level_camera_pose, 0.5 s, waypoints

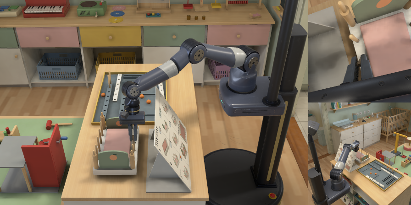R -117 1073 1232, 0 94 -34, -100 1 1, 9. Base. Camera 1196, -1 58 81, 100 2 0
R471768558500594466400501501009 B500500500

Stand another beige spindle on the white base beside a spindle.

R471770558500594466400501501000
